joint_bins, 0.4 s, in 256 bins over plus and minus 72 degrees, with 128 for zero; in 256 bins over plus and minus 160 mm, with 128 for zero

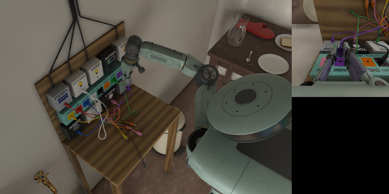R joints 67 109 -76 87 104 -93 24, 770 -184 205, 21 0 -98, 0 100 0, 15. Torso joints 604. Base. Camera 81 568 1250, 39 -51 -77, -80 -60 0

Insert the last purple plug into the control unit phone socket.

126 128 127 126 127 128 127 0 128 128 128 128
